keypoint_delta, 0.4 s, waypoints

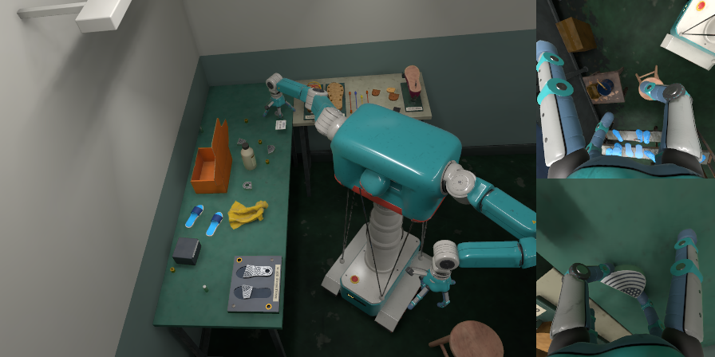R -164 1584 1749, -1 100 -1, -12 1 99, 46, tips 0 -29 122, 85 0 118, 0 30 123, -82 0 119. L 346 1411 590, -9 98 -17, -50 10 86, 56, tips 0 35 123, 96 0 109, 0 -35 123, -93 0 111. Base. Camera 1598, -11 77 63, 99 14 0

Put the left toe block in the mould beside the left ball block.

R500457489500501517499500487t500522490i499500501m500468484r502500501 L500500500502500496498501504i500500501m500500500r496500496 B500500500
